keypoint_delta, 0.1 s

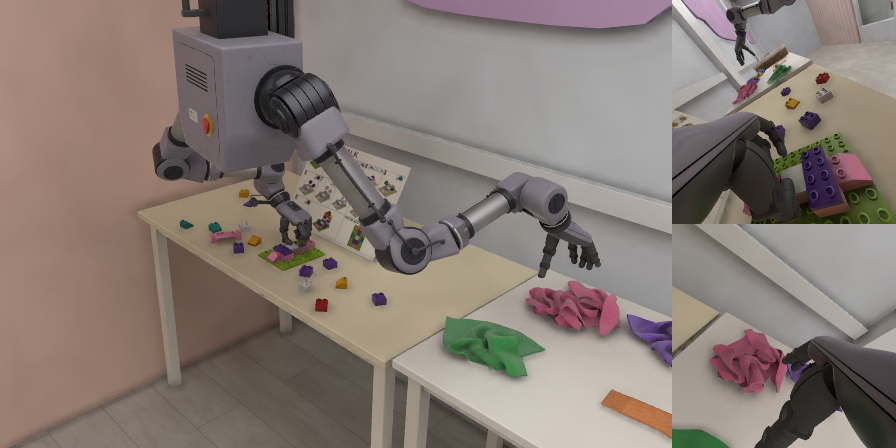R 519 714 1362, 0 100 0, 86 0 51, 96, tips 15 -12 123, 26 105 124, 5 106 125, -16 106 122, -40 102 103. L -110 896 1826, 9 98 -16, -79 17 58, 17, tips 15 -23 108, 23 -67 109, 5 -43 74, -11 -40 66, -27 -38 60. Base. Camera 910, 0 41 91, 100 -1 0

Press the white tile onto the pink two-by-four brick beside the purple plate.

R499500500 L502498498499501500506499495t500504502i500500500m500500500r500500500l500500500 B500500500
